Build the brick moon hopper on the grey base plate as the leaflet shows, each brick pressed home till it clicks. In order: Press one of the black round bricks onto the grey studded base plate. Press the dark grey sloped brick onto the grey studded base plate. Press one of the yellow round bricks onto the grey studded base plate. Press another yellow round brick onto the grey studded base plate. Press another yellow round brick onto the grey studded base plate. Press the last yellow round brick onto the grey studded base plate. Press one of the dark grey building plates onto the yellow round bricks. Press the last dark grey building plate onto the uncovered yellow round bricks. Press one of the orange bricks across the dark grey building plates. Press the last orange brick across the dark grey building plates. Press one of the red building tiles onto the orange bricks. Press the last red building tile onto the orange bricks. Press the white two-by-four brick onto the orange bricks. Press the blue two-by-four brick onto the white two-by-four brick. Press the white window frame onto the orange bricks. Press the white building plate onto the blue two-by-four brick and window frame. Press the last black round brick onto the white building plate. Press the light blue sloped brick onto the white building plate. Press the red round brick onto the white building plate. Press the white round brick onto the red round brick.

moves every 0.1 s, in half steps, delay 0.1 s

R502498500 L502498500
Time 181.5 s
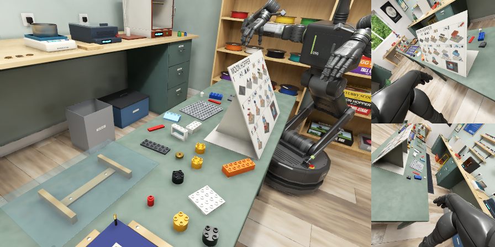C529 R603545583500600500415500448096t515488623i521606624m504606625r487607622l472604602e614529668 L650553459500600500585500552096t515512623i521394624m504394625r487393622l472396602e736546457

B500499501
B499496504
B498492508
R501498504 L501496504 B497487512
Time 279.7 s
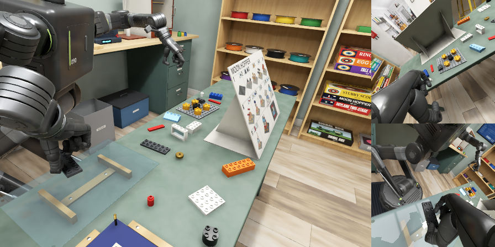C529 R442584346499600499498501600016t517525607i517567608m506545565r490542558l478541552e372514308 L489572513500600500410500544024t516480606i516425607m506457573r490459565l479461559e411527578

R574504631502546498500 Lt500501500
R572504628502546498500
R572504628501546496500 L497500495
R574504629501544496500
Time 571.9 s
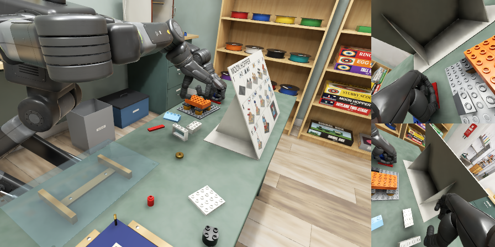C529 R515570413501600499598499518024t517519606i516574608m506543574r490540566l478539559e458520333 L545604494500600500411500545000t517461606i519450607m506456568r490459561l479460555e460539550

L508510489t501497499i501502500
L523510484t501495499i501503500m500500498r499499498l500500498
L534510480
L530510481m500500497r500499498l500499498
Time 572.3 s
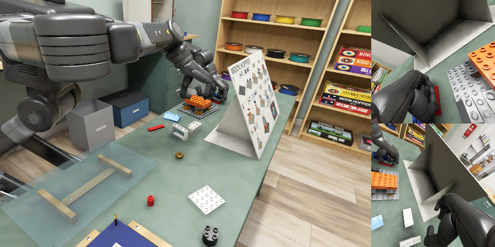C529 R515570413501600499598499518024t517519606i516574608m506543574r490540566l478539559e458520333 L549604492500600499411501545000t517461606i520451606m506456567r490458560l478460554e461540547

L517510487m500499498r500499498
L505510493
L499508496l500500499
L495498497
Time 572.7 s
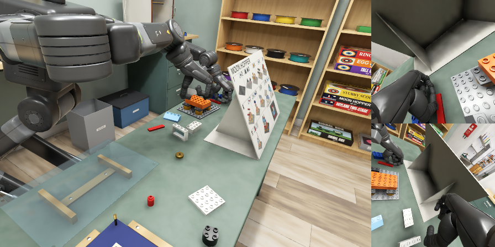C529 R515570413501600499598500518024t517519606i516574608m506543574r490540566l478539559e458520333 L553604490500600499411500545000t517461606i521450607m506456565r490457558l478459553e465541542

L495486497t501496499
L495468497t500500499i499498499m500500502r500501501l501500501
L496456497t500507500i498490500m500501505r500502503l500500503
L495468497t500512501i498484500m500501508r500502507l500501504e505488497
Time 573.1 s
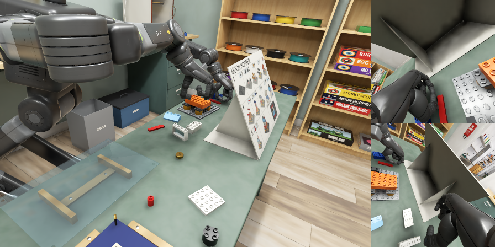C529 R515570413501600499598500518024t517519606i516574608m506543574r490540566l478539559e458520333 L553600490500600500411500545000t517461606i520448607m506456566r490458558l478459553e465540543

Lt500512501i498486501m500501507l501502506e505496493
Lr500500504l501502503
Li499497500r500500502l501501503
hold
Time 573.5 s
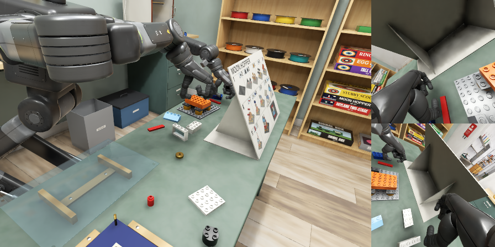C529 R515570413501600499598499518024t517519606i516574608m506543574r490540566l478539559e457520333 L553598490500600500411500545014t517473607i518433608m506457574r490460565l479461558e465537543

Lr500500501l500500501
L496498497
L496492497
L496484499
L496466499500492500500
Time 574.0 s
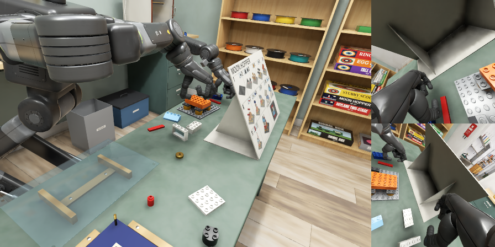C529 R515570413501600499598500518024t517519606i516574608m506543574r490540566l478539559e458520333 L553597490500600500411500545014t517474607i517433608m506457574r490460566l479461559e465537543

L496452499500480500500
L497452495500464500500
L495468497502448500500
L495484497502438500500
